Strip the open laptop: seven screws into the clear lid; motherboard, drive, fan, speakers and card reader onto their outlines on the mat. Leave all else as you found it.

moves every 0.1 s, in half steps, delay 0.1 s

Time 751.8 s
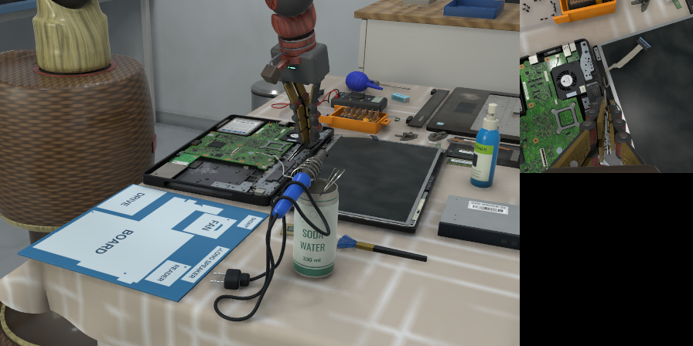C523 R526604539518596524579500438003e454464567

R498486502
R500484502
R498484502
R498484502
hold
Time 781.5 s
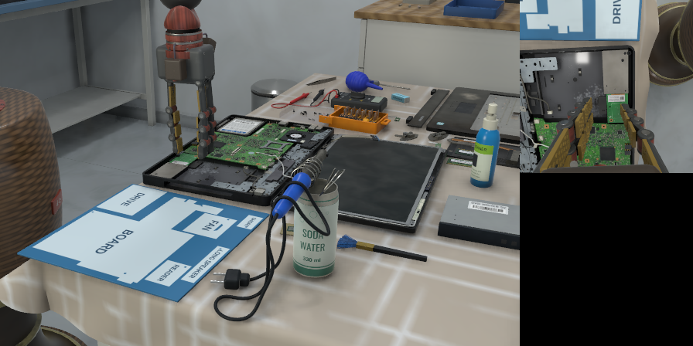C523 R472608528506600497408507538045e411452529

R498508498
hold
R498500498
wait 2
R504500496
R510498493
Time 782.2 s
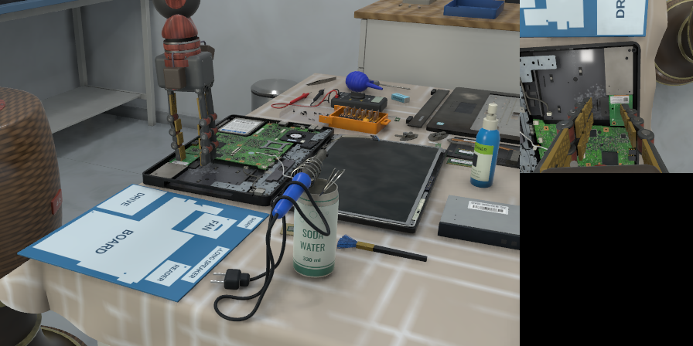C523 R472610528508600497408508539045e412453529

R517498491
R517500491
R514500493
R514500493
R517500491
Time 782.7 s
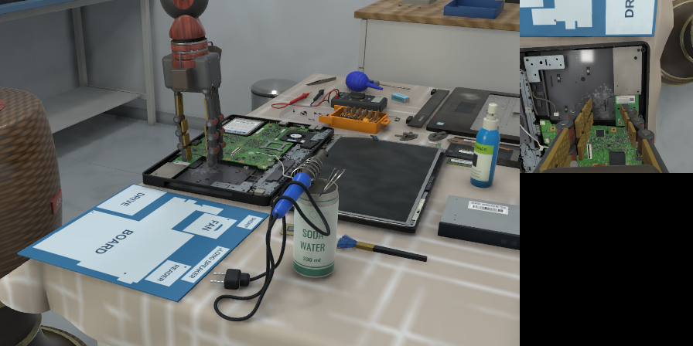C523 R476610526507600498408508539045e414454528

R515500491
R508500494
R502498496
R500498498498500498500
hold
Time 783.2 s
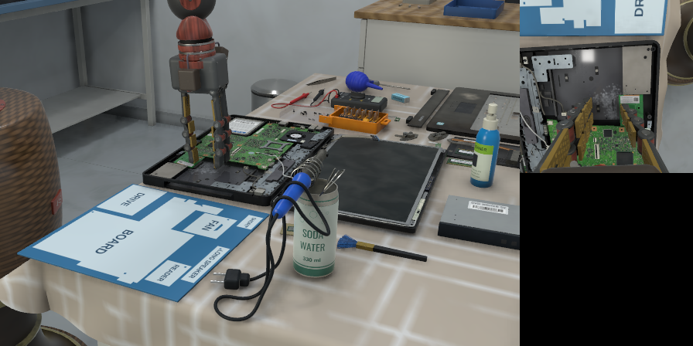C523 R479610525508600497408508539045e415455528

hold
hold
R482480505502500504500
R465466512504500508500
R455466516505500510500
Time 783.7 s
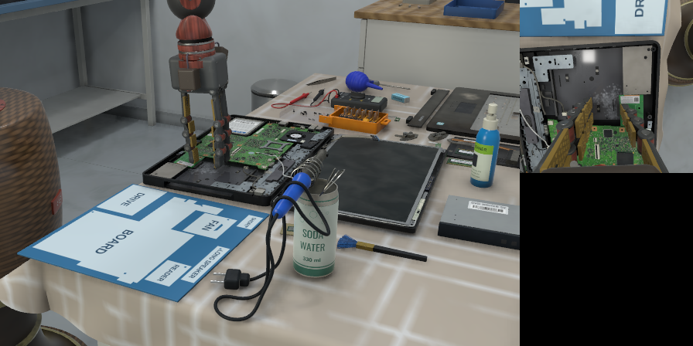C523 R477608526506600497408507539045e412452528

R455482516505500510500
R469494510504500508500
hold
hold
hold
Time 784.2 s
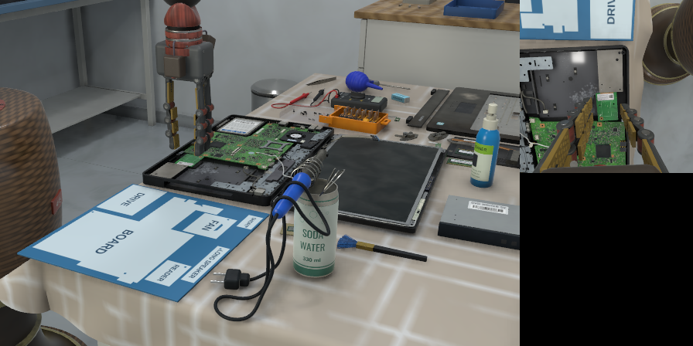C523 R470605529500600500408500539045e410451528

hold
R496512498500498500500
R496526496500494500500
R496532496
R500524498
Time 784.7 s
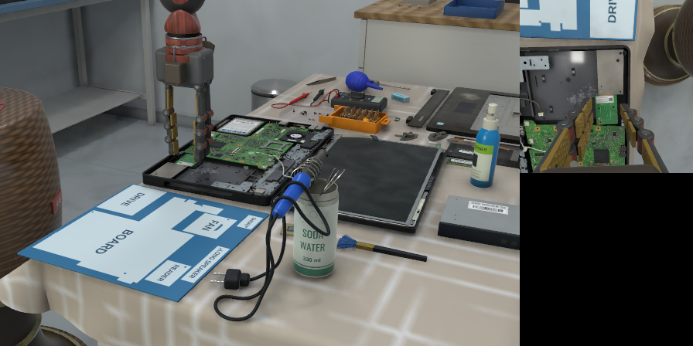C523 R470610528500600500407500536045e413453528

hold
hold
hold
R498498498
hold
hold
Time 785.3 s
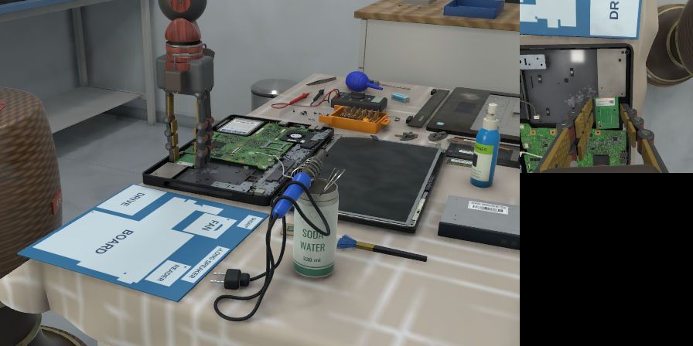C523 R470611528500600500407500536045e414454528

R498498500500500500489
hold
hold
hold
hold
hold
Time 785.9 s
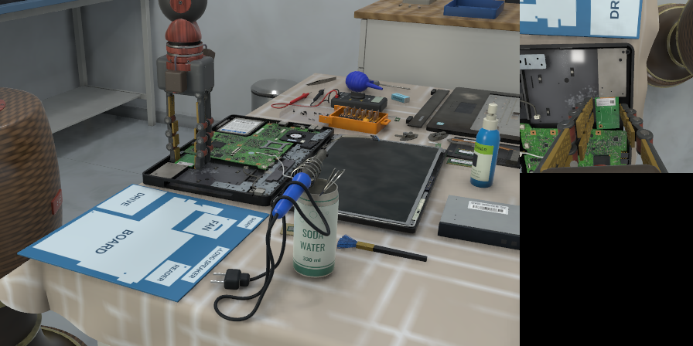C523 R470612529500600500407501536040e414454528

hold
hold
R498498498
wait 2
R499464490
R499432476
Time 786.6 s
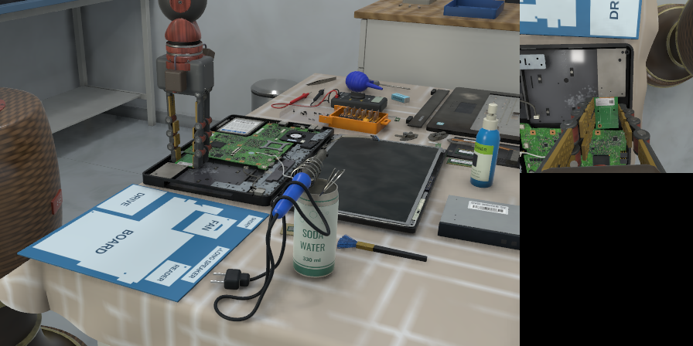C523 R470611529500600500407500536037e414454528

R504434436500502500500
R504464396
R505490370500504502500
R508494364500504500500
R505496366498504500500
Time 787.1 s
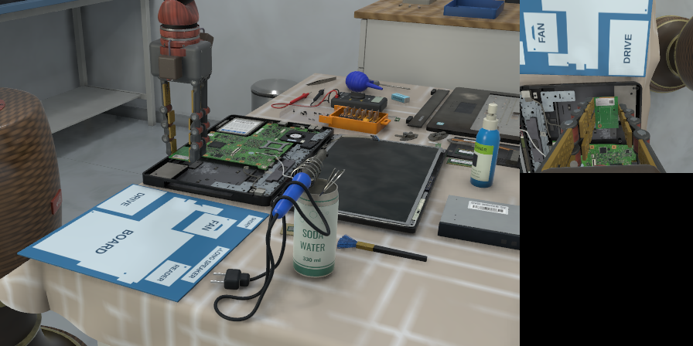C523 R470601507500600501408499538037e407449521

R505496368
R503498368496502500500
R505498366498504500500
R505498366498504500500
R505496366
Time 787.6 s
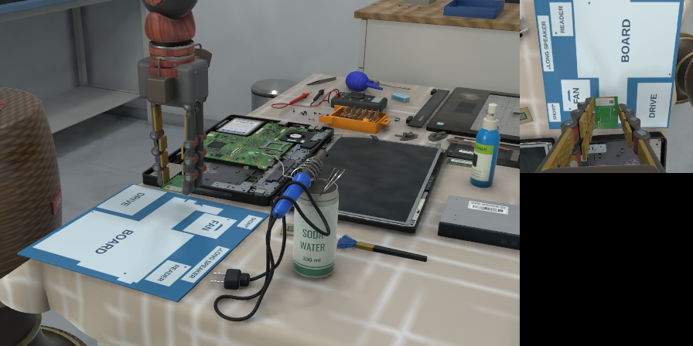C523 R471601471500600502409499541037e410453502

R505496368496504500500
R505498368
R503502372498504500500
R505510380
R502528420
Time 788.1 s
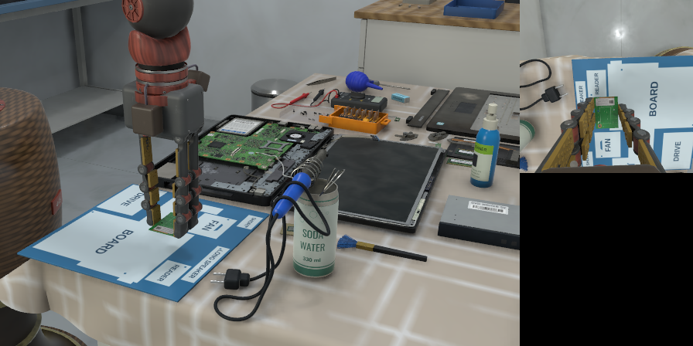C523 R472602438500600502410499543037e414461486

R500542464
R498532494
hold
R498498502
hold
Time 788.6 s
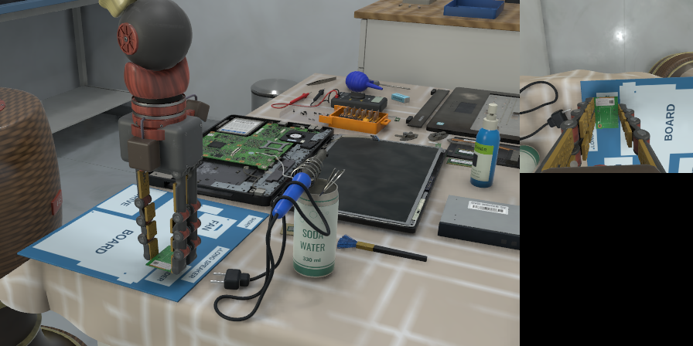C523 R472608433500600501410500543037e416465482

hold
hold
hold
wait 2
R498506502498502500500
R496516502
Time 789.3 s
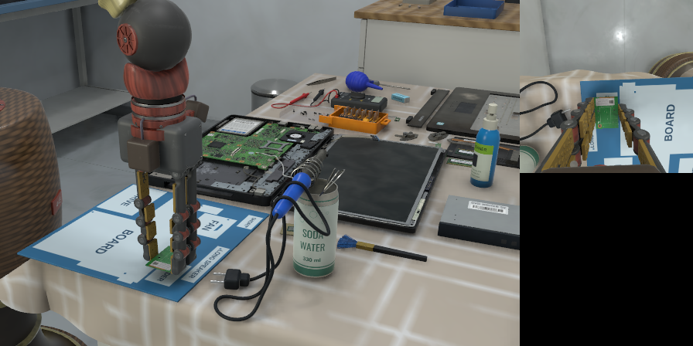C523 R472609433500600500410500544037e416465481

R494522504
R496516502
hold
hold
hold
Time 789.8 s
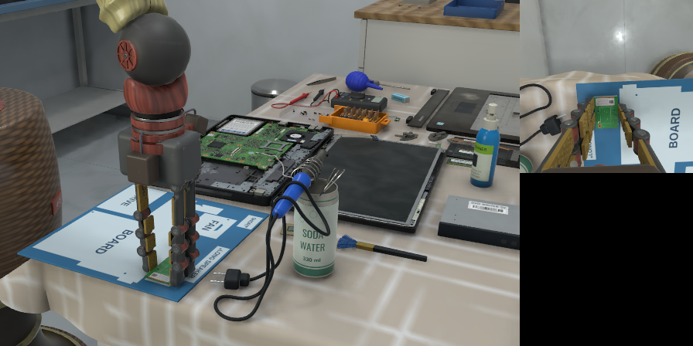C523 R471613433500600500410500544037e418467480

hold
R500498502500500500510
hold
hold
hold
hold
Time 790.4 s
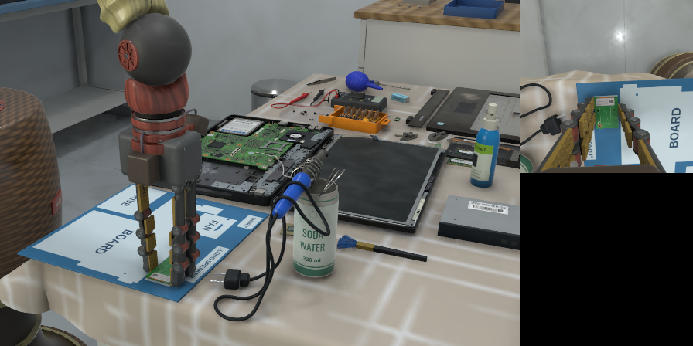C523 R472613433500600500410500544042e418467480

hold
hold
hold
R498456502
R501420510500496500504
R519412547500482498500
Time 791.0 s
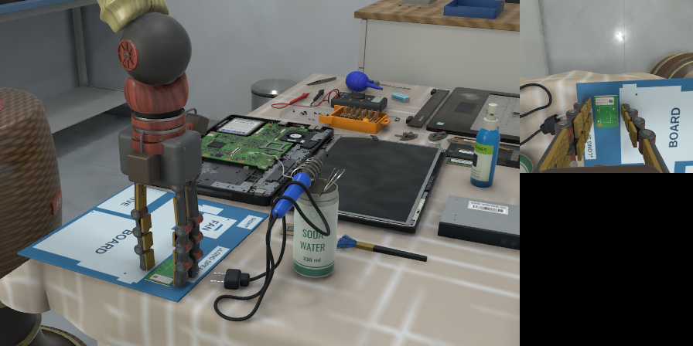C523 R471611433500600500410500544047e417466481

R535444590500466500500
R552472617500454502500
R555488625500450502500
R555496629502448500500
R553496629502448500500
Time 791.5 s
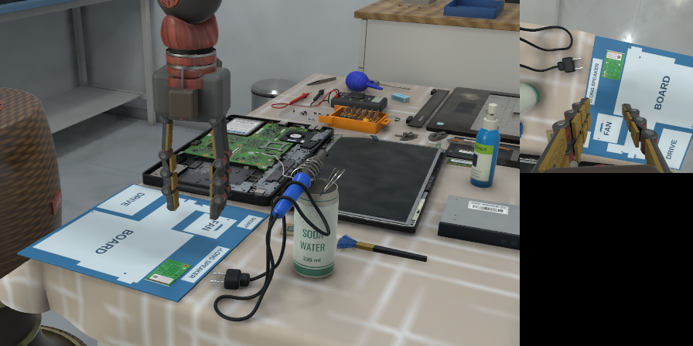C523 R481598454500600499401500517051e416458495

R553494629502448500500
R553496629502448500500
R553496627502448498500
R553496627502450498500
R555494629502450498500
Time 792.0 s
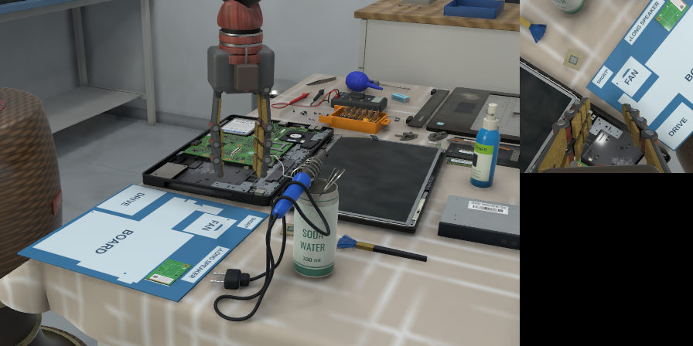C523 R496598486499600499404499472051e423458510

R555496629502448500500
R557496627502448500500
R555496627502448500500
R555496627502448498500
R555496627502448498500
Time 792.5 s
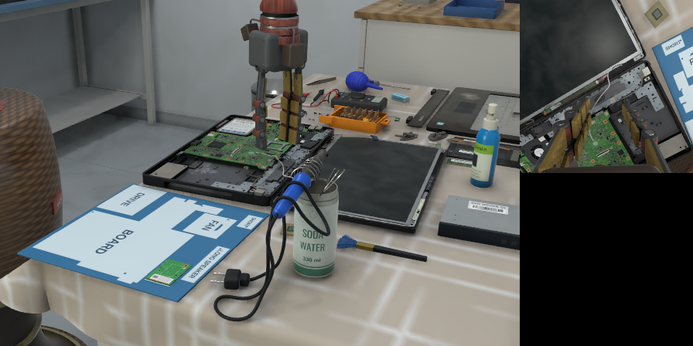C523 R511597518499600499426499433051e431461524

R555496625502450498500
R551502619502452500500
R535522584502466500500
R520538545502480498500
R505532512
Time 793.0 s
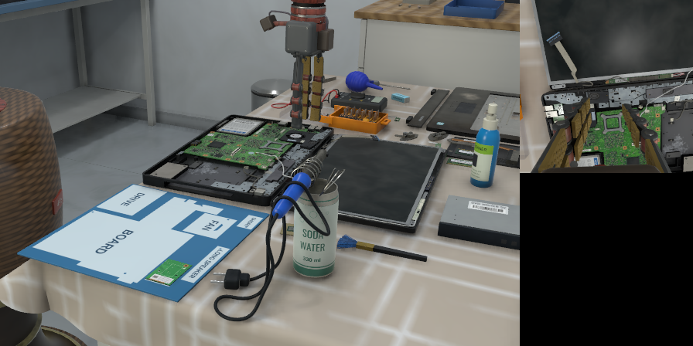C523 R525600548499600498459498409051e441470539

R500512500502498498500
hold
hold
hold
hold
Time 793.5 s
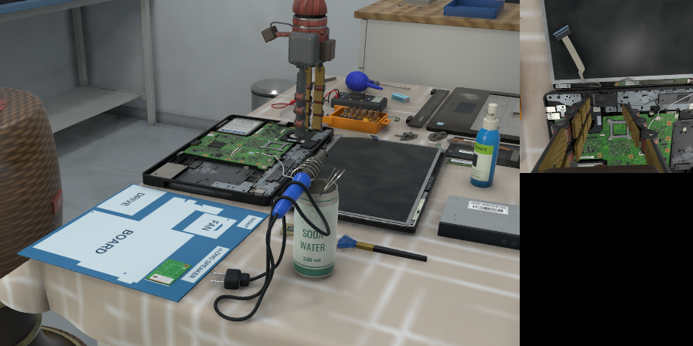C523 R525603549500600499461499408051e441471539

hold
R498496496
hold
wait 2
R498512500
R496528500
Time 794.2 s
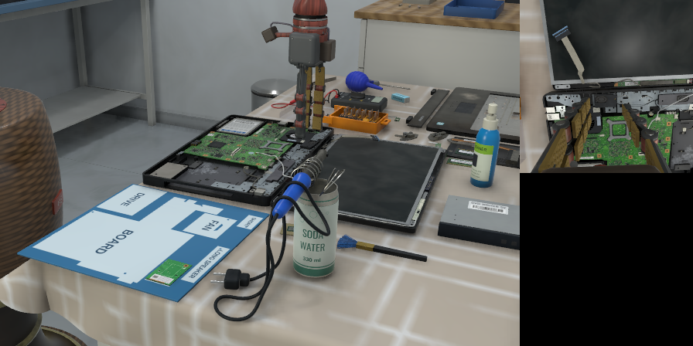C523 R525604549500600499461499408051e442472539

R494532500
R496522498
R498508498
hold
hold
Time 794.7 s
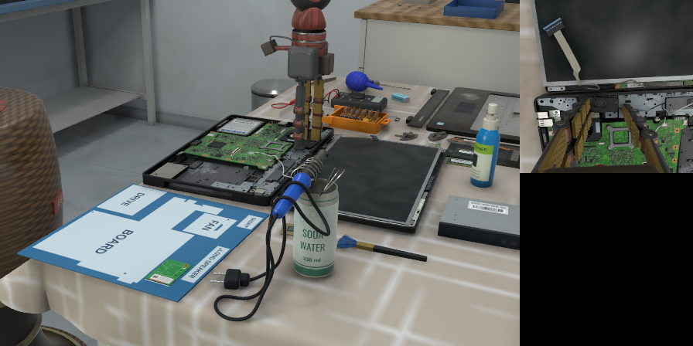C523 R525609549500600499461499408051e444474539

hold
R498498498500498500487
hold
hold
hold
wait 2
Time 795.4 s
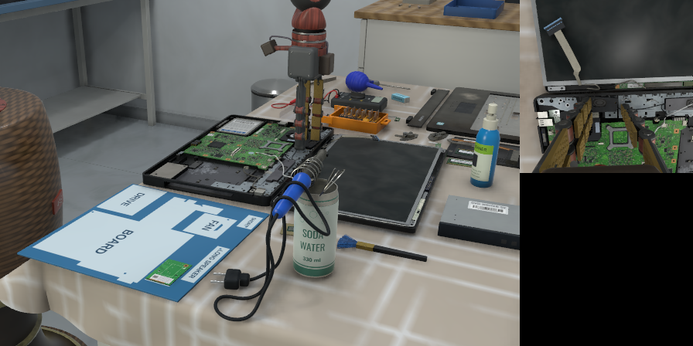C523 R525609549500600499462499408042e444474539

hold
hold
hold
hold
R498486500
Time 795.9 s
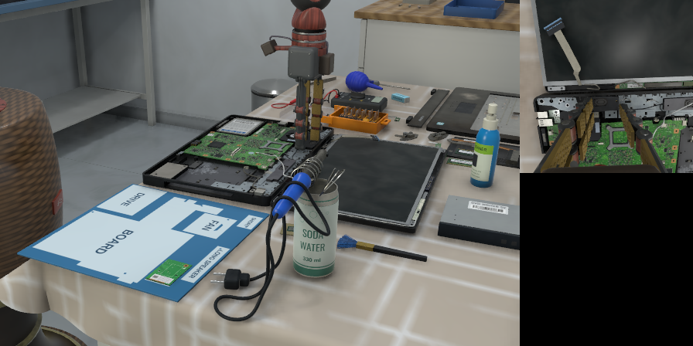C523 R525609549500600499462499408042e444474539

R500476504
R503470514
R507474524
R510480535
R512482539
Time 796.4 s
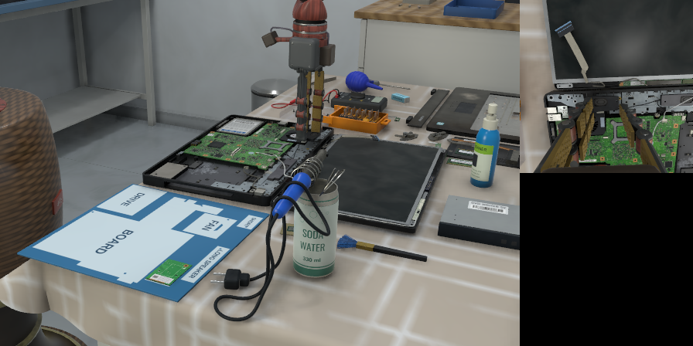C523 R526605552500600499462499408042e443473540

R512480539
R510472535
R505460520
R502442508
R496432496
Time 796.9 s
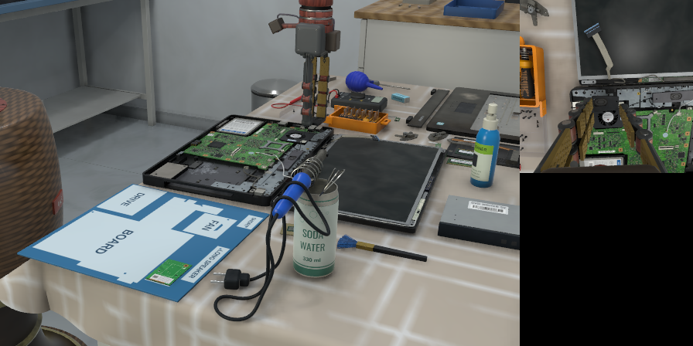C523 R529600561500600499462499408042e442473544

R495432490
R495442488
R497456490
R498474494
hold
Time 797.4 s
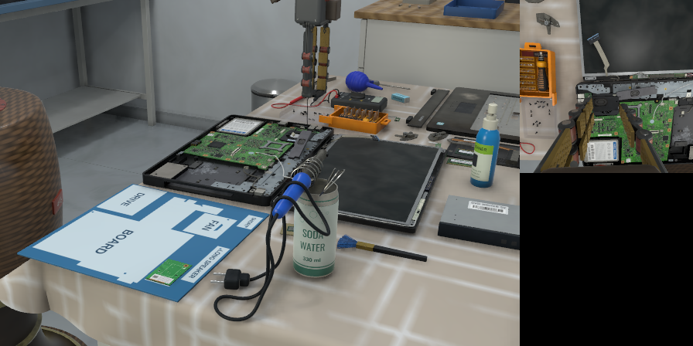C523 R528585559500600499462499408042e437465542

hold
hold
hold
hold
hold
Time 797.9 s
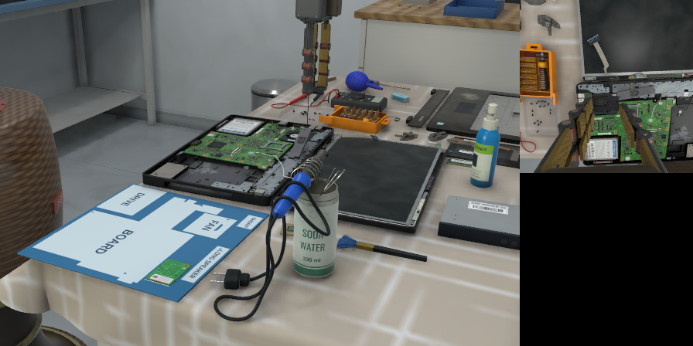C523 R528584559500600499462499408042e437466542

hold
hold
hold
hold
hold
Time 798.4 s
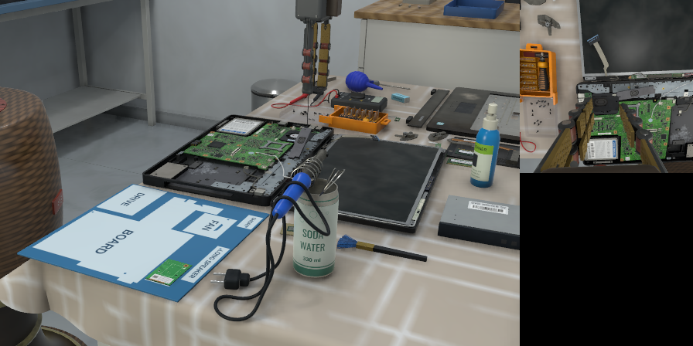C523 R528584559500600499462499408042e437466542

hold
hold
hold
R498472496
R496448492
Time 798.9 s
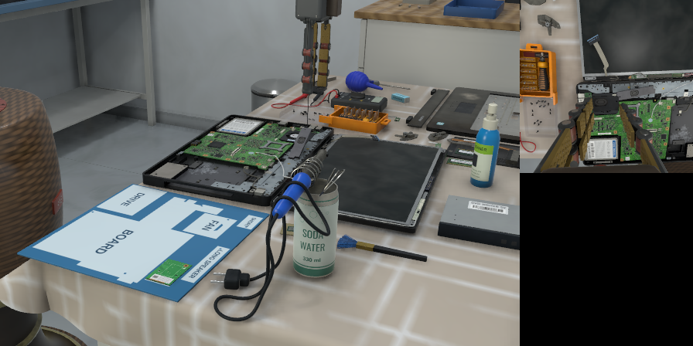C523 R528584559500600499462499408042e436465542

R497428490
R495428488
R497426486
R495426484
R495428484
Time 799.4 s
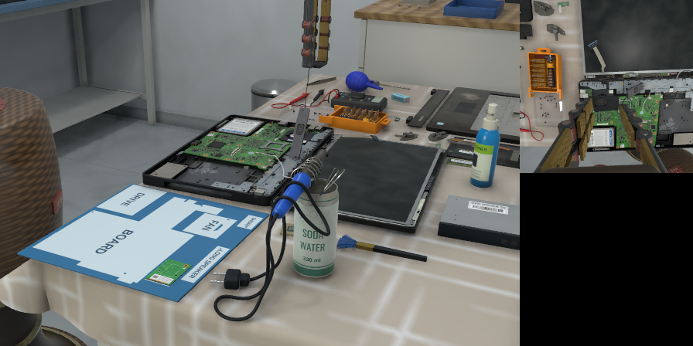C523 R527568556500600499462499408042e430458540

R495436486
R495448488
R494462492
R496478494
hold
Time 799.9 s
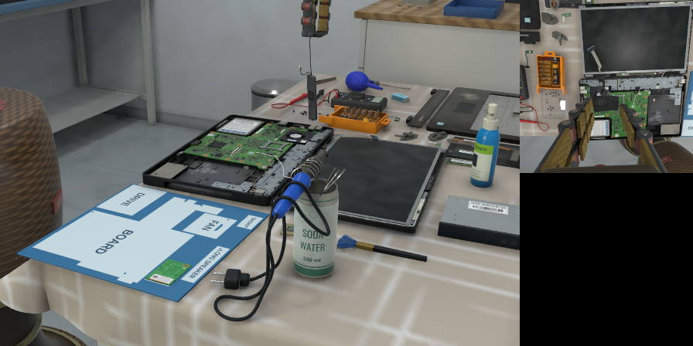C523 R527555554500600499462499408042e427455538

hold
hold
hold
hold
hold
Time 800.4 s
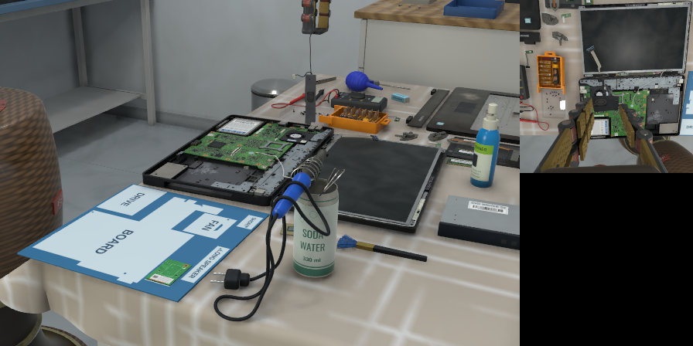C523 R527555554500600499462499408042e427455538

hold
R489496475
R481496449500502500500
R472496424
R471496414
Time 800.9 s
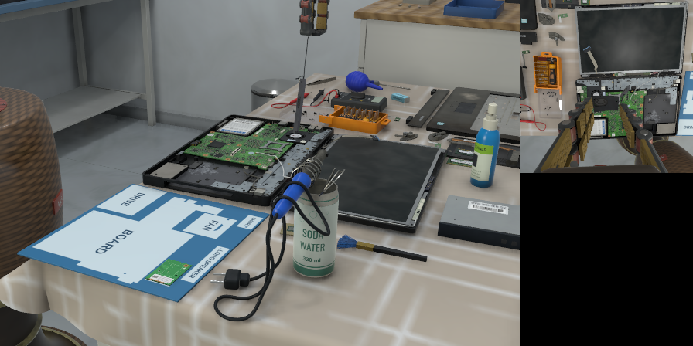C523 R524555548500600499461499408042e424453535

R467498408500502500500
R467498404
R465498402
R463498402500502502500
R463498402
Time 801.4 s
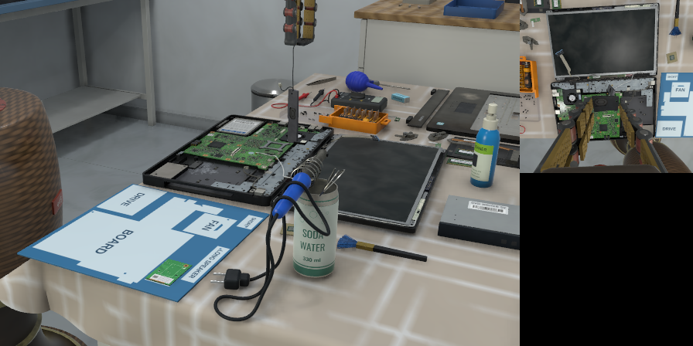C523 R517555527500600500460500408042e418449528

R465498400498502500500
R465498400498502500500
R465498402
R465498402498502500500
R465500402498502500500
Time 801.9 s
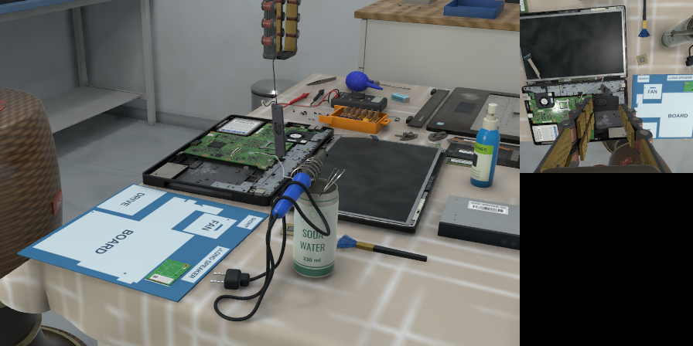C523 R508555502500600500459500409042e412447519

R463500402
R465498402498502500500
R465498402
R465500404498502500500
R463504406500502502500
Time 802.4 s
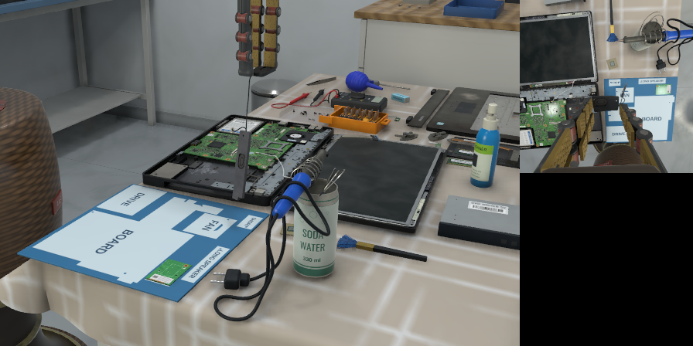C523 R499556477501600500457500410042e408446511

R461506406
R461512406498502500500
R459514408
R459516414
R462516422
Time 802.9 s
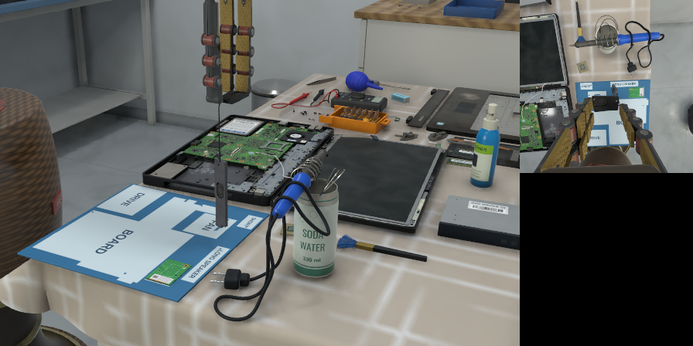C523 R489559453500600500456500410042e406448502

R468518432
R473514444
R478510457
R482506469
R489502483
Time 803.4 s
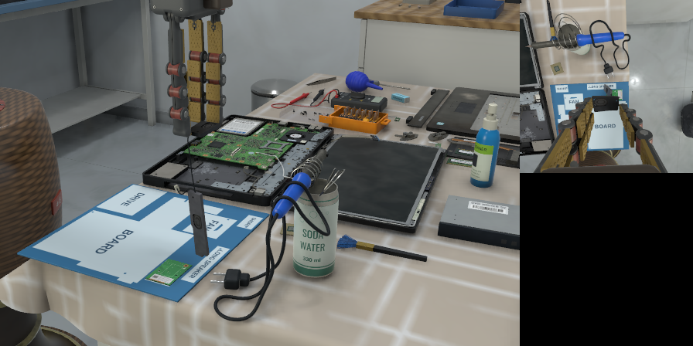C523 R481564435500600500456500410042e406450494

R494498496
hold
hold
hold
hold
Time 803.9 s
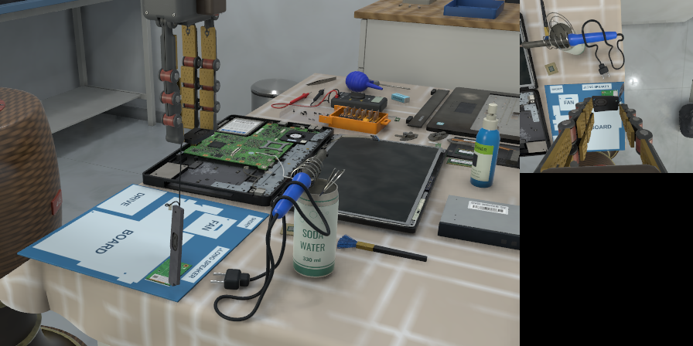C523 R480564434500600499456499410042e406451494

R498496504
R498496506
hold
hold
hold
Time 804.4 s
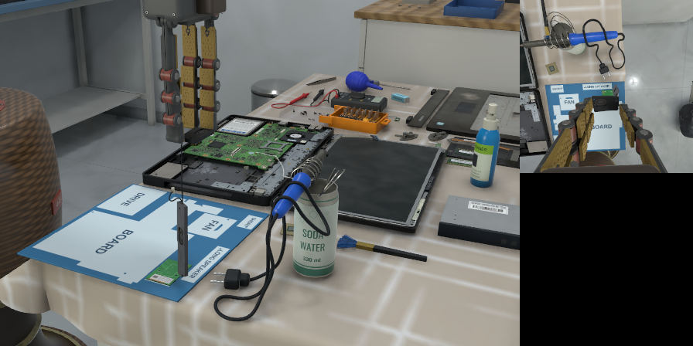C523 R480564434500600499456499410042e406450494

hold
hold
hold
hold
hold
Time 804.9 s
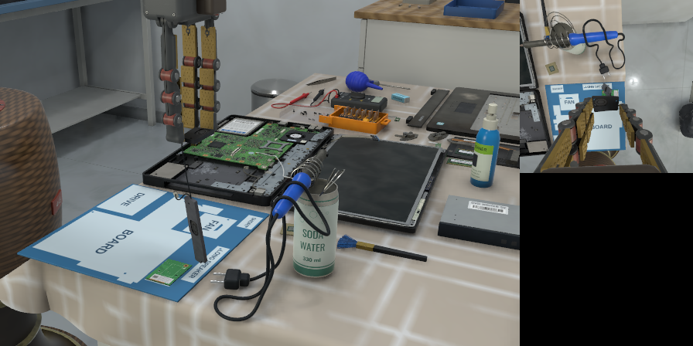C523 R480564434500600499456499410042e406450494

hold
hold
hold
hold
hold
